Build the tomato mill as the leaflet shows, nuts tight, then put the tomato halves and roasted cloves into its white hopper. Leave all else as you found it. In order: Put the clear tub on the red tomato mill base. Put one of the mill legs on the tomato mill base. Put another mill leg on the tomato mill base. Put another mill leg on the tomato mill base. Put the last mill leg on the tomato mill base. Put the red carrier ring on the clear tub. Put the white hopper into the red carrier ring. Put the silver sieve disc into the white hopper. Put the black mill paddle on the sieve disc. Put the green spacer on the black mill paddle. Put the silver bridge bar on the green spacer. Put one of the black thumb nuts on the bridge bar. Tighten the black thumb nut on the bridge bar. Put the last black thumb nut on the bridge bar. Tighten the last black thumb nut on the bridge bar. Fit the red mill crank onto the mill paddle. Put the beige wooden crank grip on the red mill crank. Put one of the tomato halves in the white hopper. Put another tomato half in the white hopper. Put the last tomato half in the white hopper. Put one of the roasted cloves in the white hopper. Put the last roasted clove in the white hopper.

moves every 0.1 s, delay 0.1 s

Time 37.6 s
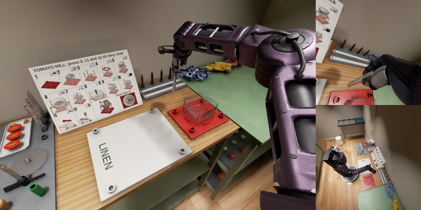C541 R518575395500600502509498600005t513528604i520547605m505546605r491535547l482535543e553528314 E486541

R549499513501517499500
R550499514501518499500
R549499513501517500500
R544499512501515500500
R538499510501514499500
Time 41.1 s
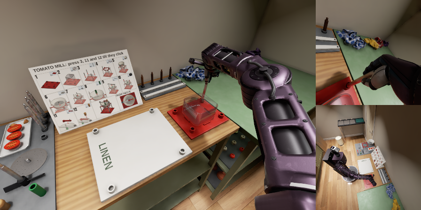C541 R556596406503600502551496586006t513528604i519547606m505546605r491536547l482535543e553546318 E486541

R500505498
hold
hold
hold
R499504499
R499509499
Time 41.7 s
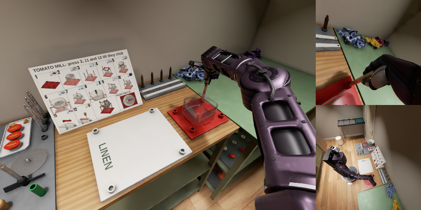C541 R556599406503600502551496586006t513528604i519547606m505546605r491536547l482535543e554547318 E486541

R499509499
R499507498
R499504498
Ri499492497
hold
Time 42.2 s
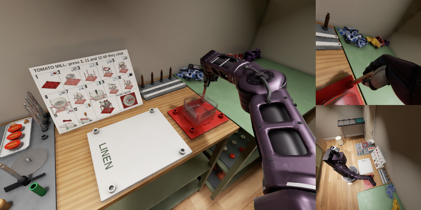C541 R556601407503600503551496586006t513528604i520546605m505546605r491536547l482535543e553549319 E486541

hold
R500499499
R500496499
R500496499
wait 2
Rt500508498i499496499m500497499
Rt500499500i500499500m500499500
Rt500498500i500502500m500502500
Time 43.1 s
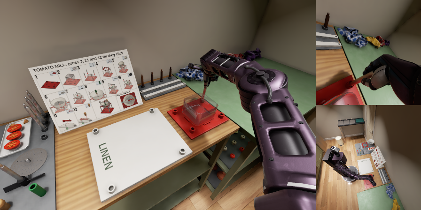C541 R556601406503600502551497586006t513527604i520547606m505546605r491536547l482535543e554548318 E486541

Rt500496500i500504500m500505500
Rt500491500i501514500m500513500r500500501l500500501
Rt500491500i500513499m500512500r500500503l501497503
Rt500496500i500509499r500499503l500499503
Rr500498506l501498504
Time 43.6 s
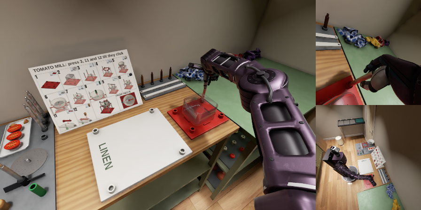C541 R556600407503600502551496586028t513517605i520559605m505558605r491536549l482534545e553548318 E486541

Rt500502500l500499503
Rr500500503l500499503
R499492498r500500502
R499481498
R499468499l501500501
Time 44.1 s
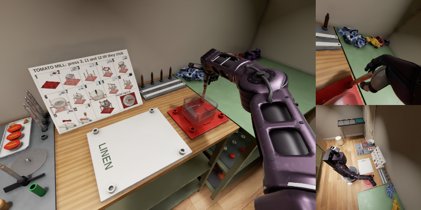C541 R556598406503600502551496586028t513519604i520560605m505560605r492534554l482533549e554547318 E486541

R499457499
R492456497
R479462495499500501500
R471471494
R472480494499500501500
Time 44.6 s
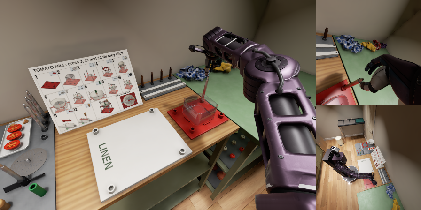C541 R550578406502600502551498586028t513519604i520560605m505560605r492534555l482533550e550538318 E486541

R480488495
R491495497
hold
hold
hold
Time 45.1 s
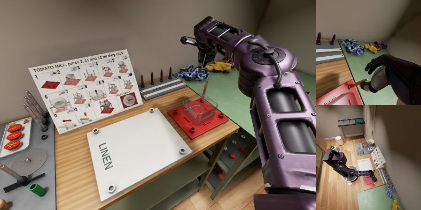C541 R544575404501600501551499586028t513519604i520560605m505560605r492534555l482533550e548536317 E486541

hold
B500506505
B500515513
R496498498500500500500 B500526522
B499537531
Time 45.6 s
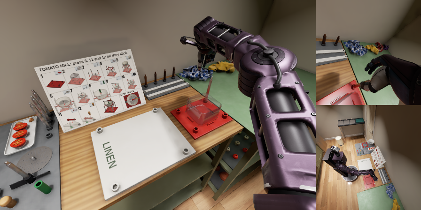C541 R543575404501600501551499586028t513519604i520560605m505560605r492534555l482533550e546536317 E486541

B498546540
B498553546
B498559551
B497564554
B496568558
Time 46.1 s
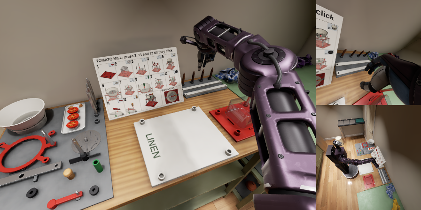C541 R543575404501600501551499586028t513519604i520560605m505560605r492534555l482533550e547536317 E486541

B496568559
B496568559
B497564555
B498561552
B498553546
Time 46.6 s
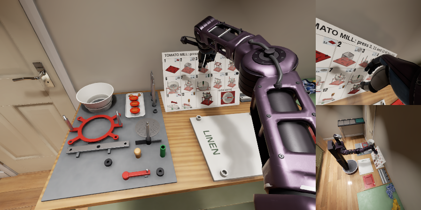C541 R544574404501600501551499586028t513519604i520560605m505560605r492534555l482533550e554536317 E486541

B498546540
B499537532
B499527523
B500516514
hold
